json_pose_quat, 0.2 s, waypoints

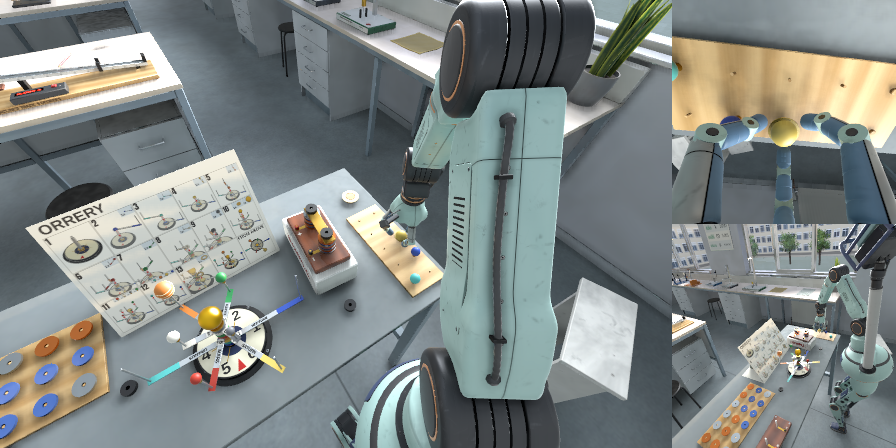R 338 -257 889, 0 -1 -100, 91 -42 0, 44, tips 0 -30 147, 26 15 147, -26 15 147. Base. Camera 35 168 1541, 52 -34 -78, -55 -84 0
{"arm": {"position": [0.338, -0.257, 0.889], "rotation": [0.002, 0.843, 0.538, -0.003], "gripper": 0.044, "thumb": [0.000, -0.030, 0.147], "index": [0.026, 0.015, 0.147], "middle": [-0.026, 0.015, 0.147]}, "base": [0.000, 0.000, 0.000]}

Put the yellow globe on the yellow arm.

{"arm": {"gripper": 0.034, "thumb": [0.000, -0.025, 0.147], "index": [0.021, 0.012, 0.147], "middle": [-0.021, 0.013, 0.147]}}
